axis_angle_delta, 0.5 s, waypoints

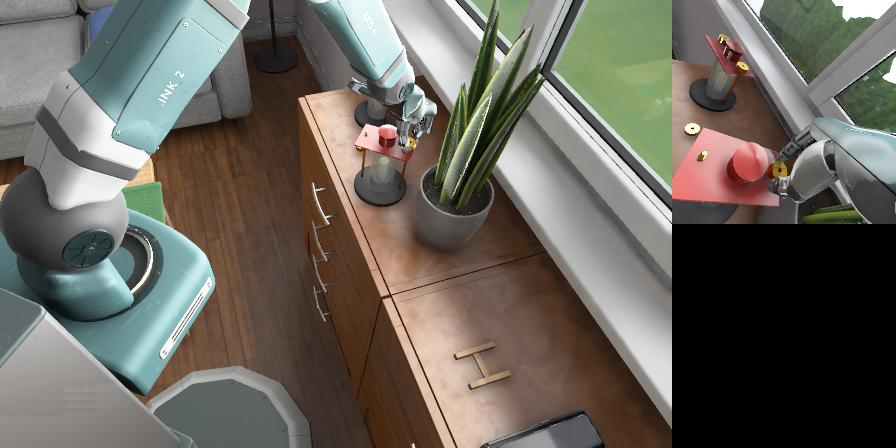R 619 -261 163, -1 0 -100, 89 -45 -1, 10, tips 11 29 125, 18 63 126, 6 44 70. Base. Camera -90 -353 810, 56 19 -80, 37 -93 3

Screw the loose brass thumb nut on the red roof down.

position: 0.0 0.0 0.0; rotation: 0.79 -0.39 0.46 0.2; gripper: 1.7; thumb: 0.4 -0.5 0.0; index: -0.2 0.6 0.0; middle: 0.0 0.0 0.0
base: 0.0 0.0 0.0
